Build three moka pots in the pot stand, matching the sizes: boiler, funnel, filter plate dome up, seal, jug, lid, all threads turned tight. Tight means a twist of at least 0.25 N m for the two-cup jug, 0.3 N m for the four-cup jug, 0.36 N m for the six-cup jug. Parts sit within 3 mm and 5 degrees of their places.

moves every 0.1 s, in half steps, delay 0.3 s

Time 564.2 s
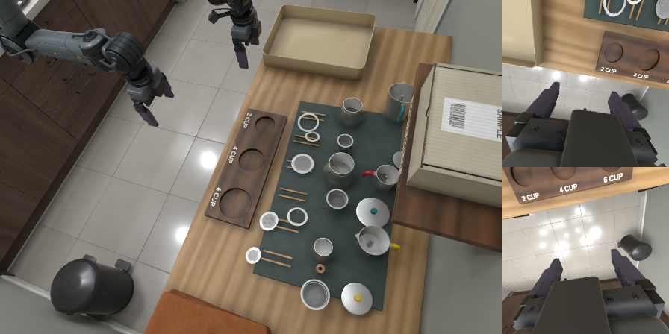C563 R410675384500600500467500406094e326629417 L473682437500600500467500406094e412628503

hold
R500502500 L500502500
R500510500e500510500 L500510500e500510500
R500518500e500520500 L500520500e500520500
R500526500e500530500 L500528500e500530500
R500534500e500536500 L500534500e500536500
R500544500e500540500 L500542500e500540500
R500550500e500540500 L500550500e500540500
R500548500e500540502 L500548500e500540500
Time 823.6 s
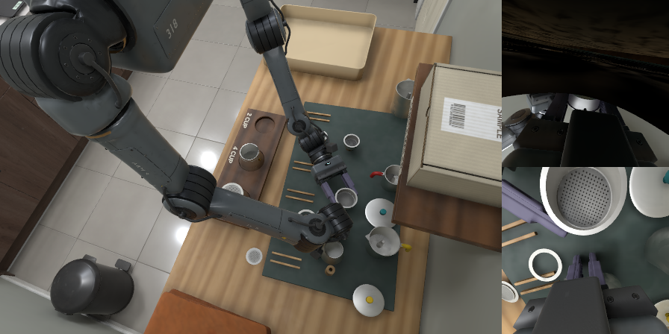C563 R528740308507598516592500461016e446647306 L540725325539511408592500539056e489646419

hold
hold
hold
hold
hold
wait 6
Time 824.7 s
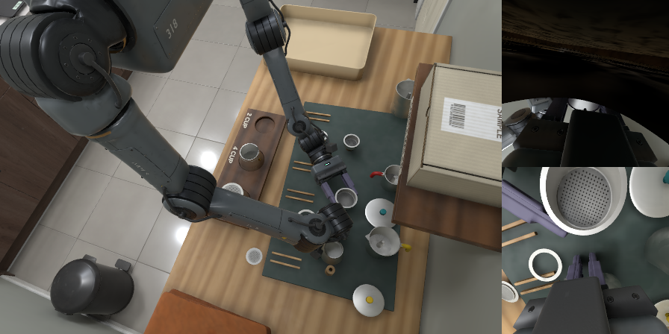C563 R527740308507598516592500461016e446647306 L540725325539510408592500539056e489646418

hold
hold
hold
hold
hold
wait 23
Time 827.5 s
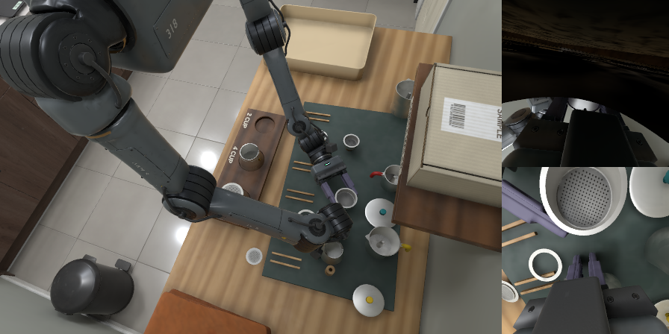C563 R527740308507598516592500461016e446647306 L540725325539510408592500539056e489646418

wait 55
L502482488
hold
hold
hold
hold
hold
hold
hold
hold
hold
hold
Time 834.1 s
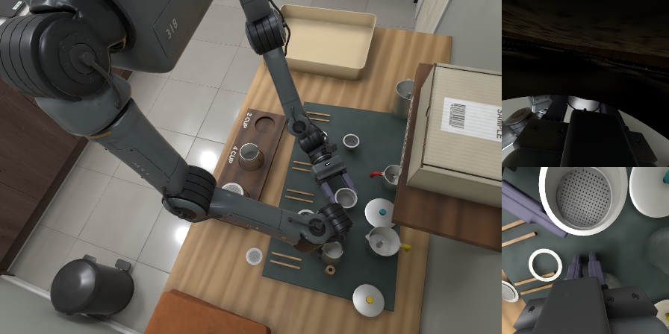C563 R527740308507598516592500461016e446647306 L539725325539510408592500539056e489646418

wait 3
L502482488493504497500
L502480486
L502480486493504497500
L502480486491504497500
hold
hold
L502480486
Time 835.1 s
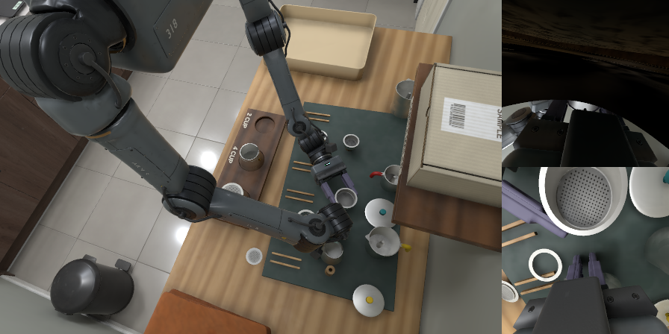C563 R527740308507598516592500461016e446647306 L540725325539509408592500539056e489645416

hold
hold
hold
hold
hold
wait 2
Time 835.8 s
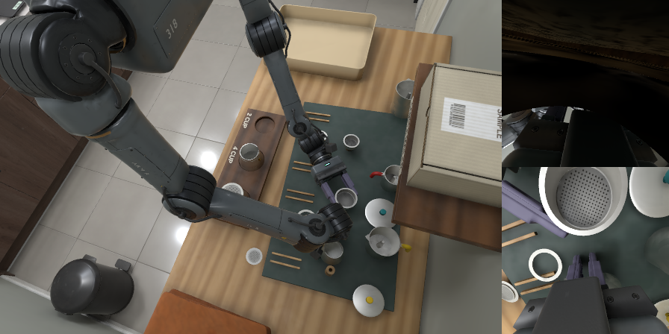C563 R527740308507598516592500460016e446647306 L540725325539508408592500539056e489645415

hold
hold
hold
hold
hold
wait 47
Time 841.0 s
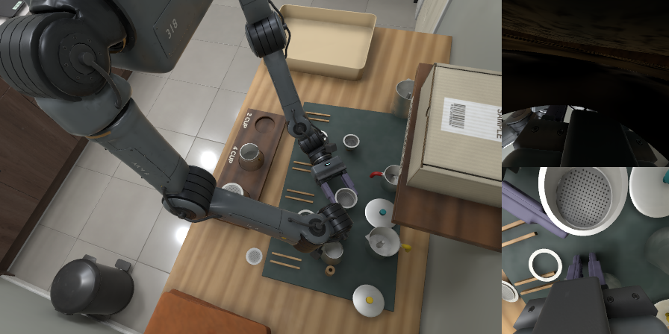C563 R527740308507598516592500461016e446647306 L540725325539508408592500539056e489645415

hold
hold
hold
hold
hold
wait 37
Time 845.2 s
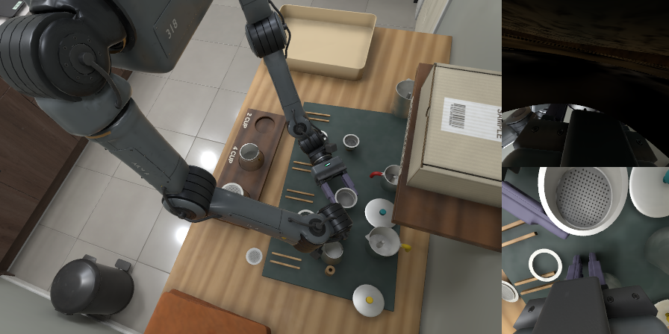C563 R527740308507598516592500461016e446647306 L540725325539508408592500539056e489645415

hold
hold
hold
hold
hold
hold
hold
hold
hold
hold
hold
L502482488
L502480488
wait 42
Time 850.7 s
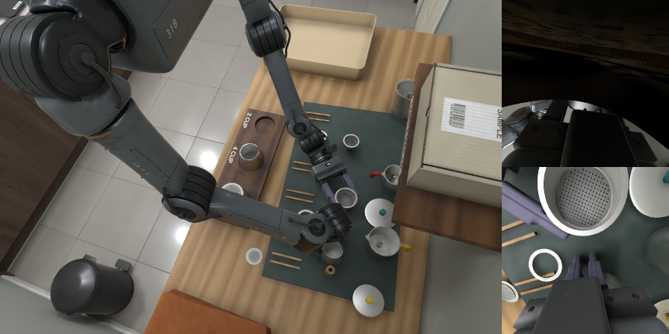C563 R527740308507598516592500461016e446647306 L540725325539508408592500539056e489645415

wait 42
L502482488
hold
hold
hold
hold
hold
hold
hold
hold
hold
hold
hold
hold
hold
hold
hold
hold
hold
hold
hold
hold
hold
hold
hold
hold
hold
hold
hold
L502482488
hold
L502480486
hold
hold
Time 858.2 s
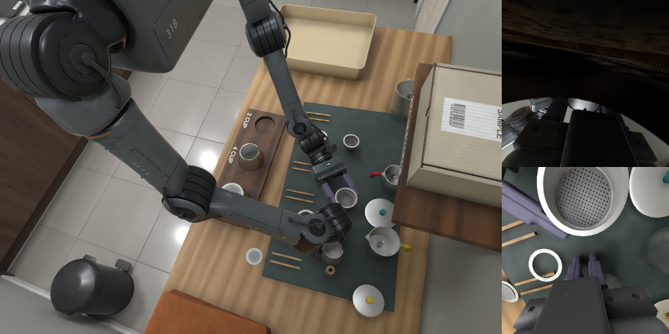C563 R527740308507598516592500461016e446647306 L540724325539508408592500539056e489645415

hold
hold
hold
hold
hold
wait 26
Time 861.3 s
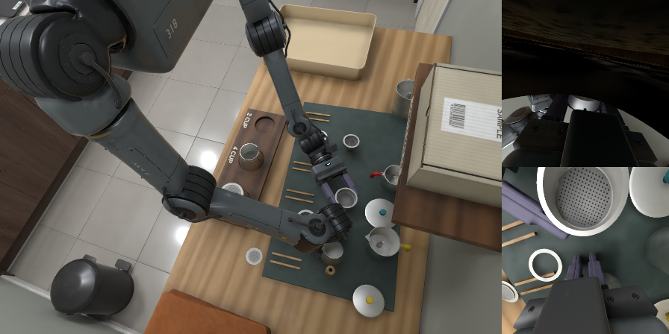C563 R527740308507598516592500460016e446647306 L540724324539508408592500539056e489645416

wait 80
L504480485
hold
hold
hold
hold
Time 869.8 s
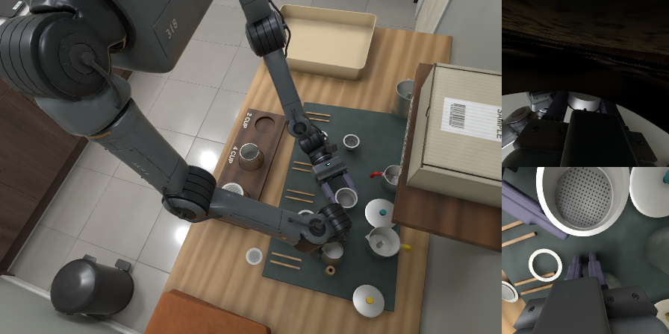C563 R527740308507598516592500460016e446647306 L540724324538508408592500539056e489645416

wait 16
L502480486
hold
hold
hold
hold
hold
hold
hold
hold
hold
hold
hold
hold
hold
hold
hold
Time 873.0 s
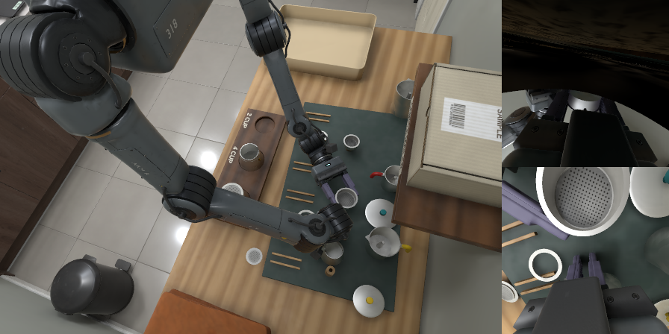C563 R527740308507598516592500460016e446647306 L540724324539508408592500539056e489645416

hold
hold
hold
hold
hold
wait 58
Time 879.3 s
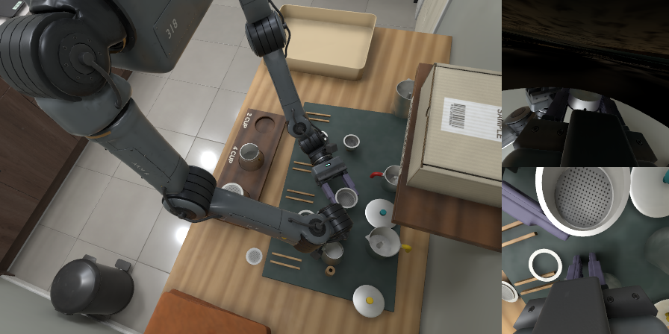C563 R527740308507598516592500460016e446647306 L540724324539508408592500539056e489645416

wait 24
L502480488
hold
L500480488
hold
L500478488
hold
hold
hold
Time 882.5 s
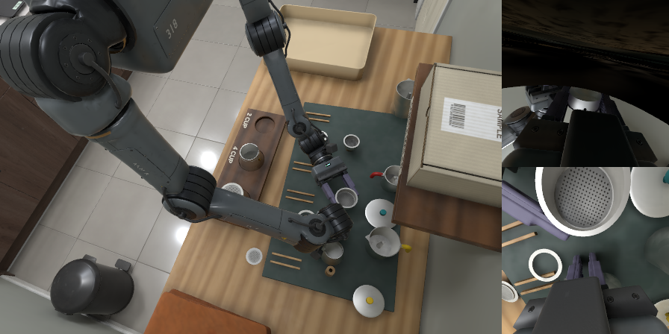C563 R527740308507598516592500460016e446647306 L540724324539508408592500539056e489645416

hold
hold
hold
hold
hold
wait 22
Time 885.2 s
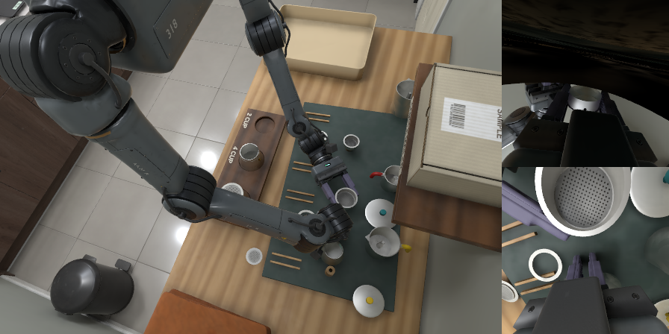C563 R527740308507598516592500460016e446647306 L540724324539508408592500539056e489645417

hold
hold
hold
hold
hold
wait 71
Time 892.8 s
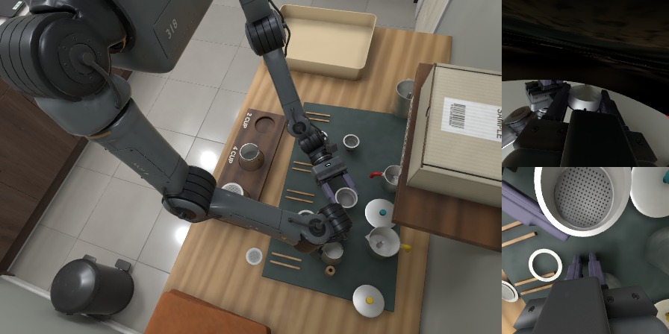C563 R527740308507598516592500461016e446647306 L540724324539508408592500539056e489646417

hold
hold
hold
hold
hold
hold
hold
hold
hold
hold
hold
hold
hold
hold
hold
hold
hold
hold
hold
L502478488
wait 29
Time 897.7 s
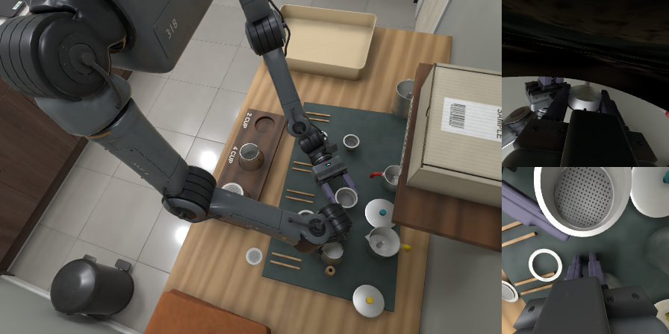C563 R527740308507598516592500461016e446647306 L540724324539508408592500539056e489646418

hold
hold
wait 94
L500478488
hold
hold
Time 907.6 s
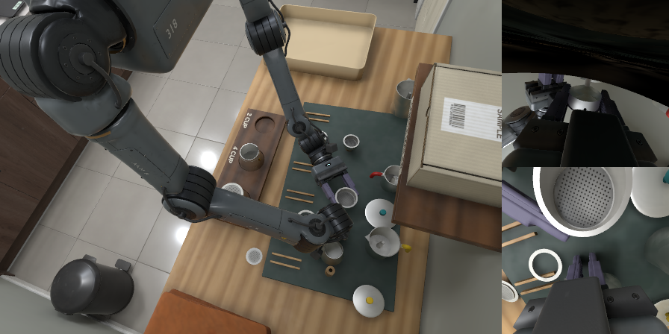C563 R527740308507598516592500461016e446647306 L540723324539508408592500539056e489646418

hold
hold
hold
hold
hold
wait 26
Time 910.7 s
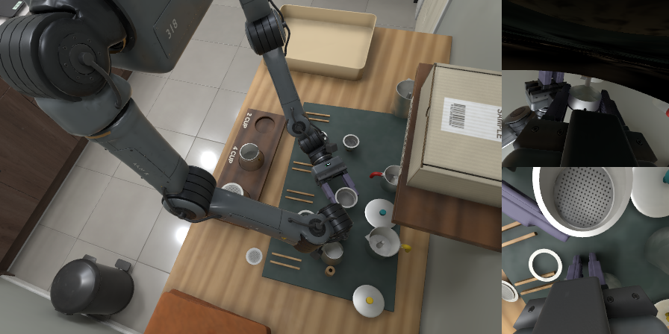C563 R527740308507599516592500461016e446647306 L540723324539508408592500539056e489646418

hold
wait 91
L502478489
hold
hold
hold
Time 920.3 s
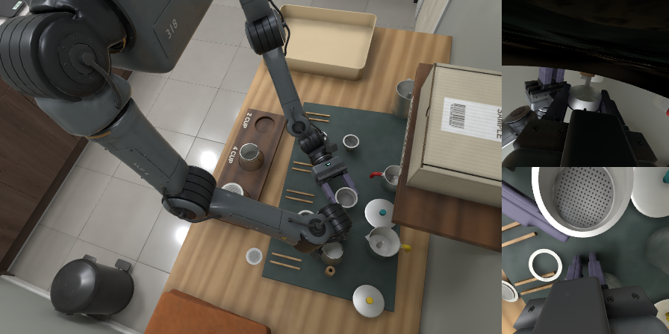C563 R527740308507599516592500461016e446647306 L540723324539508408592500539056e489646419

hold
hold
hold
hold
hold
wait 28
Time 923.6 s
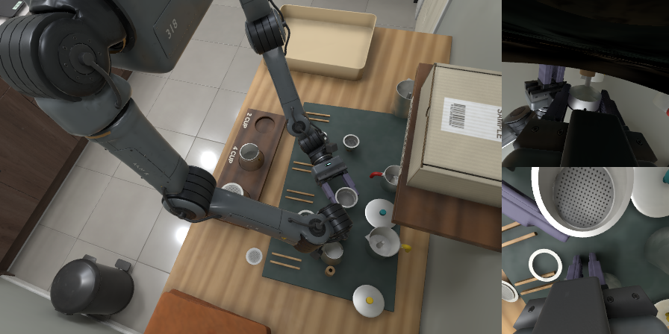C563 R527740308507598516592500460016e446647306 L540723324539508408592500539056e489646419

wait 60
L500480488493504497500
hold
hold
hold
hold
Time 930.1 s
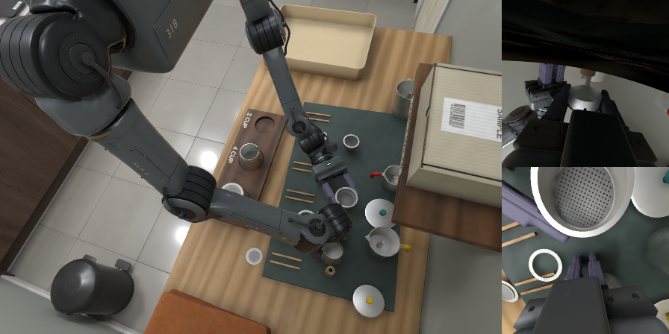C563 R527740308507599516592500460016e446647306 L540723324539508408592500539056e489646419

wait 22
L500480488
hold
L500478488
hold
hold
hold
hold
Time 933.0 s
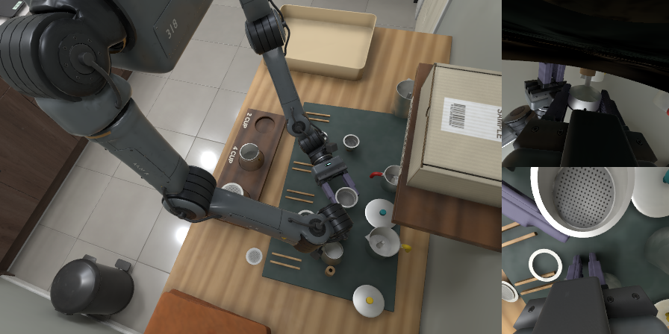C563 R527740308507599516592500460016e446647306 L540723324539508408592500539056e489646419

hold
hold
hold
hold
hold
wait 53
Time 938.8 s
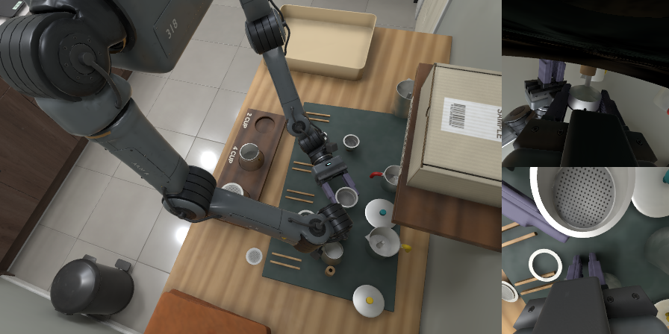C563 R527740308507598516592500460016e446647306 L540723324539508408592500539056e489646419

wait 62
L500480488
hold
hold
hold
hold
hold
